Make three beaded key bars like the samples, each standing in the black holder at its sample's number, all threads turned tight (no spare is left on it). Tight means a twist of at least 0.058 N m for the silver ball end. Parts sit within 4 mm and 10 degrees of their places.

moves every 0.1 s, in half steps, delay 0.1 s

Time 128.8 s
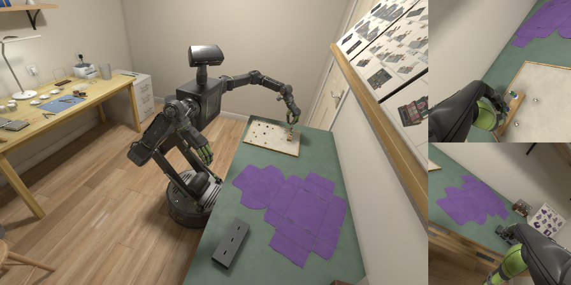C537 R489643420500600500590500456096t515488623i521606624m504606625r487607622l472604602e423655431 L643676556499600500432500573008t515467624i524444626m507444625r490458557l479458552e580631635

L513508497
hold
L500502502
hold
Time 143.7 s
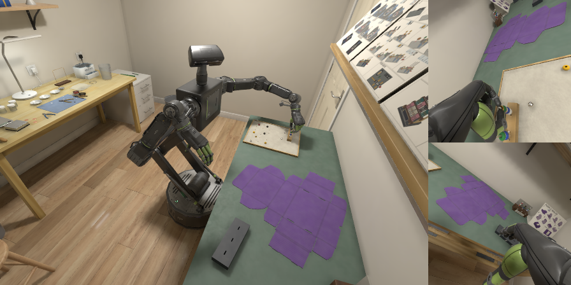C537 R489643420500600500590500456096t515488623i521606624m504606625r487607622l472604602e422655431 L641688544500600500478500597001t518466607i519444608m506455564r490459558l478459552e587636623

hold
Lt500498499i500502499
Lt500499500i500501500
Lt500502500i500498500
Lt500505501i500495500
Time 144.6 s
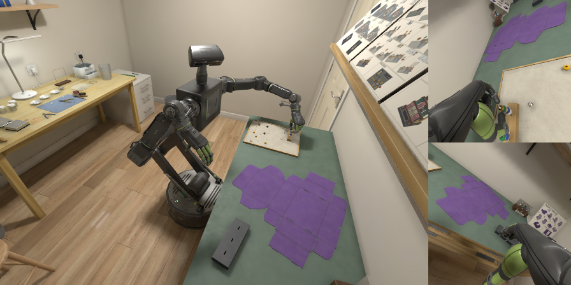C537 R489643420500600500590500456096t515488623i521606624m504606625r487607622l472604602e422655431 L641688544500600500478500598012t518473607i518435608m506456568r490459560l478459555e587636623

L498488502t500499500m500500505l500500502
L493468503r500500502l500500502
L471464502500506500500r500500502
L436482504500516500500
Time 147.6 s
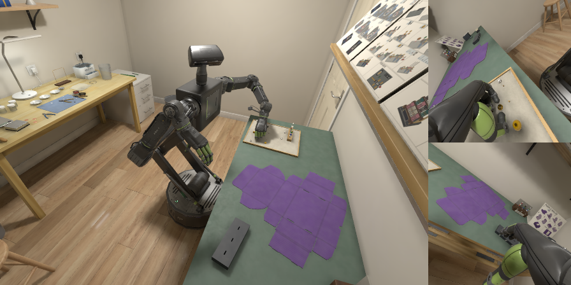C537 R488643421501600500590500456096t515488623i521606624m504606625r487607622l472604602e423655431 L582705547500600499529501596011t517472606i518435607m506456574r490460566l478461560e576640641

hold
Lt500495500i500504501
hold
Li500504501
Lt500498500i501505500
hold
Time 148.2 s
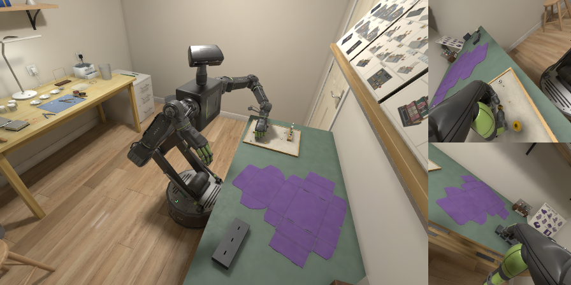C537 R488643420501600500590500456096t515488623i521606624m504606625r487607622l472604602e423655431 L582705546500600499529501596004t518467606i518439607m506456574r490460566l478461560e576640641

Lt500498500i501505500
Lt500498500i500504501
Lt500501499i499500500
Lt500499498i500502498m500500498r500500498l501499498
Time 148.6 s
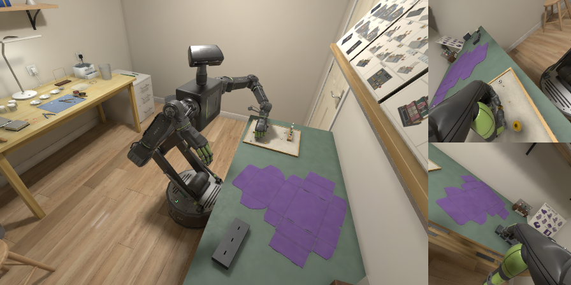C537 R488643420501600500590500456096t515488623i521606624m504606625r487607622l472604602e423655431 L582705546500600499529501596002t517466606i518442608m506456574r490460566l478461560e576640641

Lt500498498m500500497r500500497
Lt500497499i500503499m500500497r500500497l501500497
Lm500500497r500500497l500500497
Lm500500497r500500497
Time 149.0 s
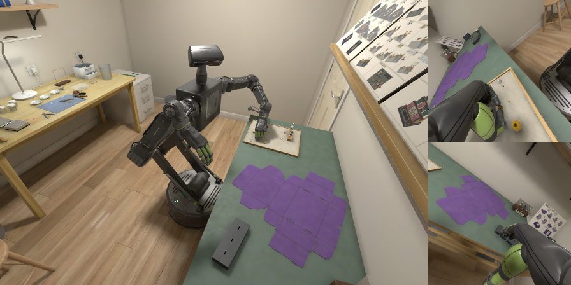C537 R488643420501600500590500456096t515488623i521606624m504606625r487607622l472604602e423655431 L582705546500600499529501596001t517466605i519442606m507456570r490460562l479461556e576640641

Lm500500497r500500497l500500498
Lm500500497r500499497l500499498
hold
L502500502m500500497l500499498
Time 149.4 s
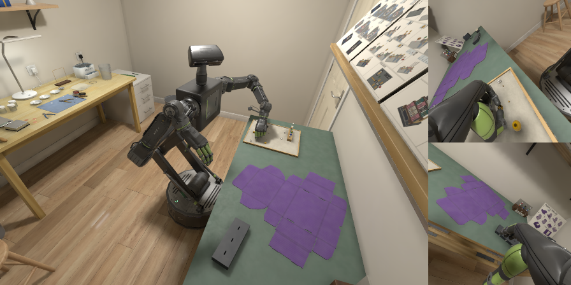C537 R488643420501600500590500456096t515488623i521606624m504606625r487607622l472604602e423655431 L582705546500600499529501596001t517466606i519442607m507456567r490459559l478460554e576640641

L502492502
L502482502t501497499m500499498r500499499l500499499
L506464501500498500500
L518452504500494500500
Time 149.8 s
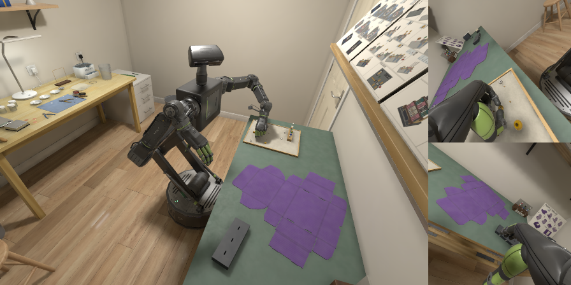C537 R488643421501600500590500456096t515488623i521606624m504606625r487607622l472604602e423655431 L583700547500600500528500596001t518465606i519443607m507455564r490458558l478459552e576639641

L549454509500486500500t500497499i501504499r499499499
L580464516500476500500
L600466518500470500500
L602466519500468500500
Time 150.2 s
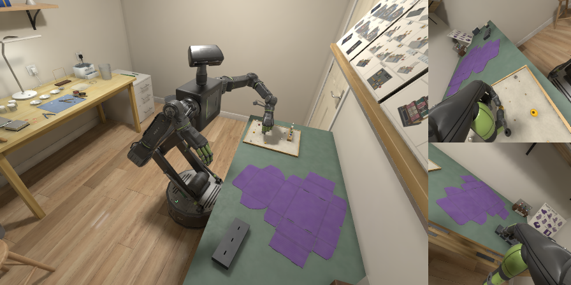C537 R488643421501600500590500456096t515488623i521606624m504606625r487607622l472604602e423655431 L601692550500600500511500599001t518466606i519443608m507455564r490458557l478458552e575637642

L600466518500470500500
L600468518500470500500e511484488
L600468518500470500500
L602466519500468500500m500500501
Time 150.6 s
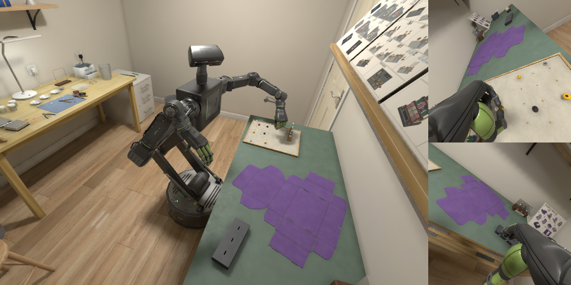C537 R488643421501600500590500456096t515488623i521606624m504606625r487607622l472604602e423655431 L620686553499600499491500600001t518466606i519443608m507455564r490458557l478458552e578634639

L600466518500468498500t500496498
L598468518500470498500i500504498
L581478514500474498500
L561490510500480498500
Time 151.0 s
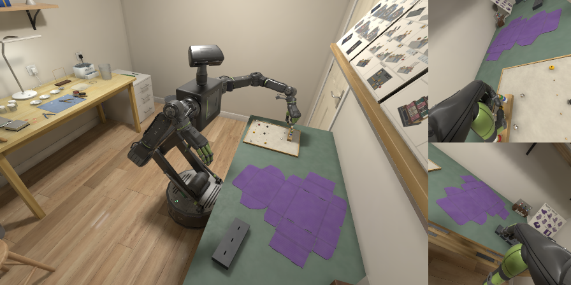C537 R489643421500600500590500456096t515488623i521606624m504606625r487607622l472604602e423655431 L642680557499600499468500595001t517466606i519444607m507455565r490458557l478458552e582633633

L536504506500490498500
L515512505t501496499i501503499
L503510503t501498499i501502499m500501501r500500501l501501501
Li500502499m500501502r500501502
